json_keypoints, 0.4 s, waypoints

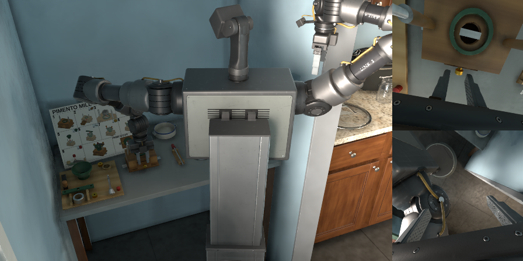R 162 -280 644, 0 0 -100, 92 -38 0, 110. L 351 425 68, 0 0 -100, 37 -93 0, 30. Base. Camera -1101 55 1201, 83 6 -55, 6 -100 -3
{"right": {"points": [162.3, -280.4, 764.3, 101.9, -255.1, 644.6, 222.0, -305.0, 644.1]}, "left": {"points": [350.5, 424.9, 187.7, 359.9, 401.9, 67.7, 341.3, 448.0, 67.7]}, "base": [0.0, 0.0, 0.000]}

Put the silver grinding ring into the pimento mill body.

{"right": {"points": [161.0, -281.0, 764.6, 100.8, -255.6, 644.8, 220.8, -305.6, 644.4]}, "left": {"points": [303.5, 478.9, 260.1, 305.4, 453.6, 140.2, 301.0, 503.1, 140.0]}, "base": [0.0, 0.0, 0.001]}
